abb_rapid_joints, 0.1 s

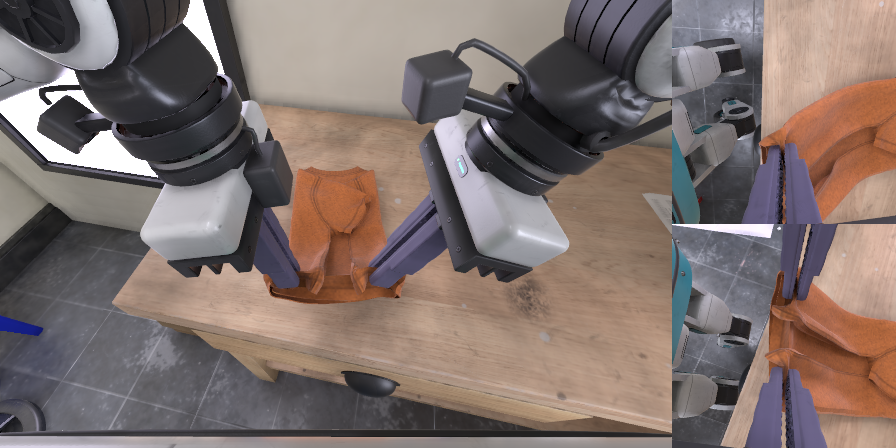R joints 95 43 -72 133 -74 81 2, 297 -52 311, 0 37 -93, 100 0 0, 5. L joints 91 31 -66 128 104 -98 10, 296 55 309, 0 -18 -98, 100 1 0, 4. Torso joints 348. Base. Head 0 52. Camera 145 0 589, 62 0 -79, 0 -100 0
T_ROB_R: MoveAbsJ [94.5,43.1,-71.7,132.7,-73.6,81.5,2.1], vmax, fine, tool0;
T_ROB_R: g_MoveTo 5.0;
T_ROB_L: MoveAbsJ [91.0,30.6,-66.3,127.9,104.1,-98.2,10.0], vmax, fine, tool0;
T_ROB_L: g_MoveTo 4.2;
Set_torso [348.1];
Set_base [0.0,0.0,0.0];
Set_head [0.1,51.9];

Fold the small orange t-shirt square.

T_ROB_R: MoveAbsJ [95.4,42.4,-71.1,130.3,-72.3,82.5,0.8], vmax, fine, tool0;
T_ROB_R: g_MoveTo 0.0;
T_ROB_L: MoveAbsJ [91.9,30.4,-65.6,125.8,105.0,-99.2,8.5], vmax, fine, tool0;
T_ROB_L: g_MoveTo 0.4;
